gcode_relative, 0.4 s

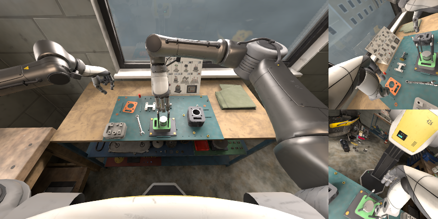R 509 -6 273, 12 -9 -99, -99 -1 -12, 66, tips 12 10 134, 25 92 135, 7 92 135, -11 94 131. L 574 290 297, 0 -1 -100, -82 58 0, 11, tips 15 -31 134, 17 -70 135, 7 -47 80, -11 -44 71. Base. Head 0 50. Camera 133 2 667, 64 0 -77, 0 -100 0

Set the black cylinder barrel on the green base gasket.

T1 G91 G1 X14.3 Y-93.6 Z-16.0 A-0.2 B-3.7 C-0.3 S67.7
T2 G91 G1 X0.0 Y0.0 Z0.0 A0.0 B0.0 C0.0 S11.1
